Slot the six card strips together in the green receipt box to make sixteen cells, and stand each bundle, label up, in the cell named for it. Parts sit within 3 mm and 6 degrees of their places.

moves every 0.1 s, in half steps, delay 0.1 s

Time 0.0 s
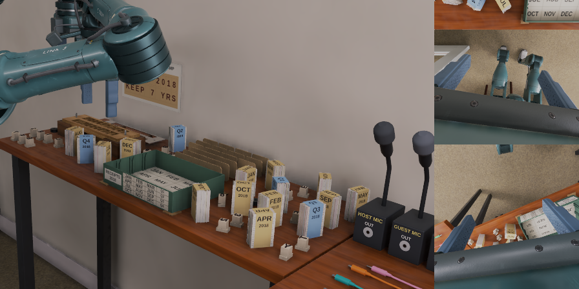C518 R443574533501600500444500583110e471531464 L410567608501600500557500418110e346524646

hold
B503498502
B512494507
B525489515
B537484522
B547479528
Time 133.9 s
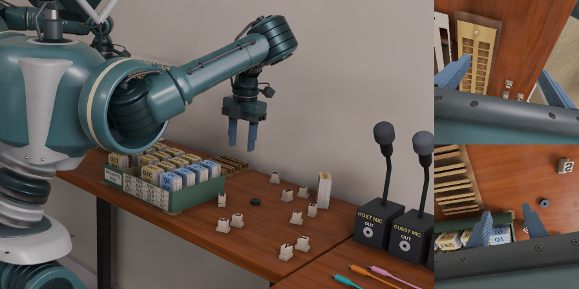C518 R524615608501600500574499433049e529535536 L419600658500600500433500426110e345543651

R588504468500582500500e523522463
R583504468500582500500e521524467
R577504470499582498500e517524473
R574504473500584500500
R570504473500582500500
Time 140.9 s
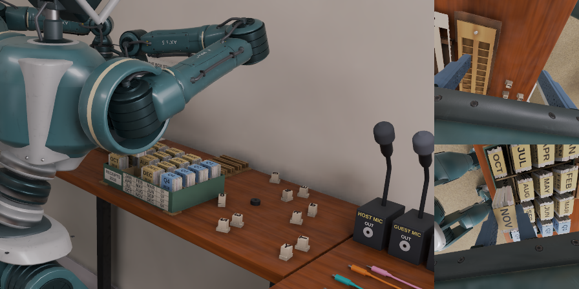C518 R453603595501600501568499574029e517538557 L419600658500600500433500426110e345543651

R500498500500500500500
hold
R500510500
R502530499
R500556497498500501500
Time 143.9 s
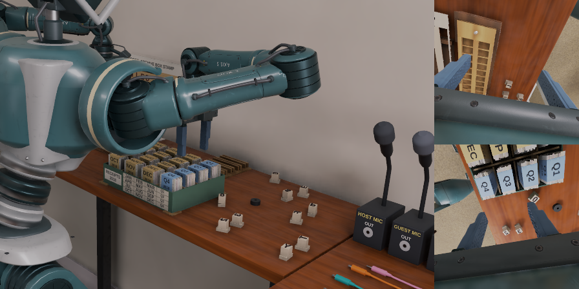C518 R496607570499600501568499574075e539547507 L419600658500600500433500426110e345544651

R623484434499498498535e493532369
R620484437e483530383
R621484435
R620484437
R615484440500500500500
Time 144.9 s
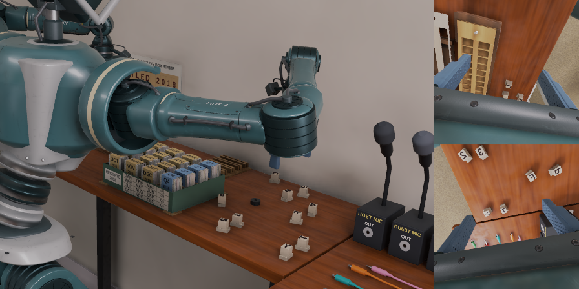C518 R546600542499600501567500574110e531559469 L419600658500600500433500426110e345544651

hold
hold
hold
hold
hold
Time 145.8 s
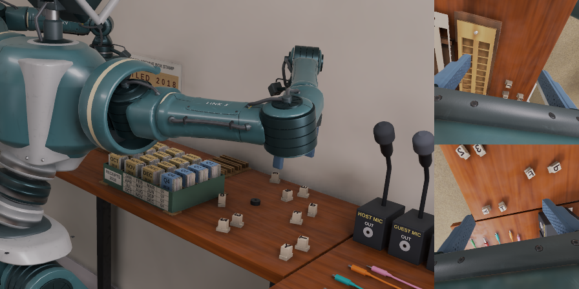C518 R547600542500600500567500574110e531559469 L419600658500600500433500426110e345544651

done
